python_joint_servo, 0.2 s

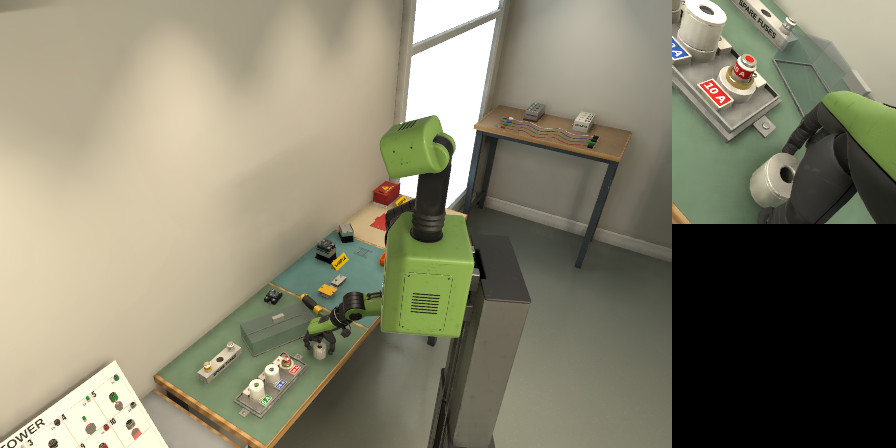R joints -32 17 118 -50 25, 306 -245 26, 0 0 -100, 98 -19 0, 36, tips 15 12 124, 15 82 125, 6 44 74, -10 40 66. Torso joints 874. Base. Camera 159 895 1219, 8 -84 -53, -99 -10 2
arm.servo_j([-0.560, 0.304, 2.056, -0.880, 0.436])
arm.gripper.move(0.036)
arm.move_thumb(0.015, 0.012, 0.124)
arm.move_index(0.015, 0.082, 0.125)
arm.move_middle(0.006, 0.044, 0.074)
arm.move_ring(-0.010, 0.040, 0.066)
torso.move(0.874)
base.move(0.000, 0.000, 0.000)

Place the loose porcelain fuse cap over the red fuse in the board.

arm.gripper.move(0.029)
arm.move_thumb(0.015, 0.017, 0.124)
arm.move_index(0.015, 0.077, 0.125)
arm.move_middle(0.006, 0.044, 0.073)
